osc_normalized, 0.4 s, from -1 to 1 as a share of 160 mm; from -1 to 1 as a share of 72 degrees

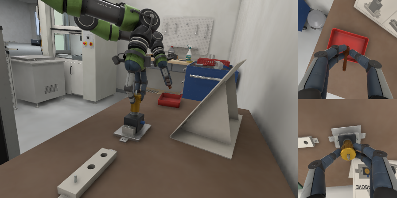R 556 75 124, 4 2 -100, 5 100 3, 27, tips 0 -22 144, 12 22 146, -12 22 146. L 593 461 107, 41 11 -91, 25 -97 0, 6, tips 0 12 145, 12 -10 146, -12 -11 146. Base. Camera 747 -445 296, -26 92 -30, 95 29 8

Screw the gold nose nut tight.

[-0.004, 0.003, -0.003, 0.049, 0.000, -0.619, 0.80, 0.000, 0.000, 0.000, 0.000, 0.000, 0.000, 0.000, 0.000, 0.000, 0.000, 0.000, 0.000, 0.000, 0.000, 0.000, 1.00, 0.000, 0.000, 0.000, 0.000, 0.000, 0.000, 0.000, 0.000, 0.000, 0.000, 0.000, 0.000]
